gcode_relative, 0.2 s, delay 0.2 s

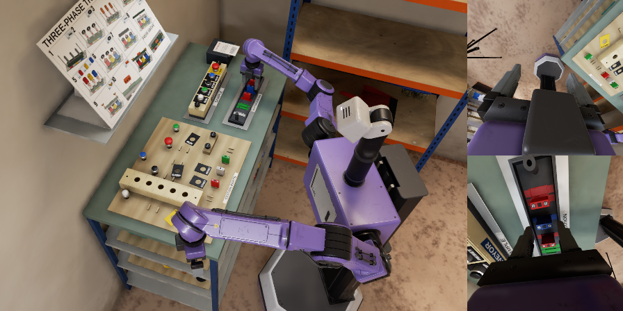R 211 -726 66, 0 0 -100, -87 50 0, 48. L 564 160 320, 0 0 -100, 0 -100 0, 94. Base. Camera 568 611 1397, -13 -58 -81, -98 18 3

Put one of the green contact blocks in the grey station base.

T1 G91 G1 X22.2 Y46.4 Z4.5 A0.0 B-0.1 C0.2 S47.8
